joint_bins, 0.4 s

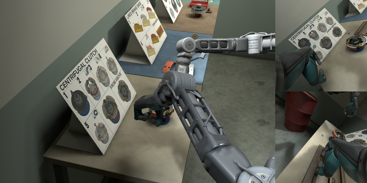R joints 43 49 -48 97 93 -77 -60, 493 -194 16, 0 0 -100, -5 100 0, 10, tips 17 29 106, 17 65 108, 6 44 74, -10 40 66. L joints 65 65 -60 121 63 -72 37, 521 228 160, 0 1 -100, -95 30 0, 7, tips 17 -31 107, 18 -63 108, 6 -43 74, -10 -40 66. Torso joints 289. Base. Camera 290 990 802, 28 -79 -55, -94 -34 1

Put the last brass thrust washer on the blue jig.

127 128 128 127 128 129 127 27 128 128 128 128 128 128 128 128 128 128 128 128 128 128 128 128 128 128 128 20 128 128 128 128 128 128 128 128 128 128 128 128 128 128 128 128
